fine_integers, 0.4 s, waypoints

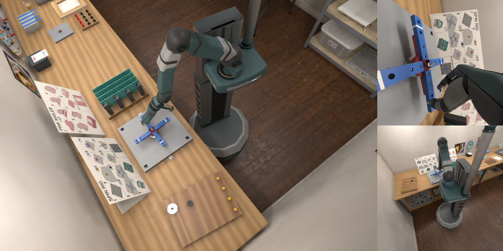R 33 -532 902, -44 -29 -85, 55 -83 0, 16, tips 16 25 124, 15 69 125, 7 44 68. Base. Camera 728 -453 2100, -41 10 -90, 40 91 -8
3293,-53213,90248,27603,8289,-7819,1626,1571,2494,12419,1522,6877,12515,673,4363,6798,0,0,0

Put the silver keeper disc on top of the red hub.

3289,-53216,91538,27620,8284,-7830,1595,1470,2485,12419,1510,6877,12496,573,4358,7345,4,0,-5
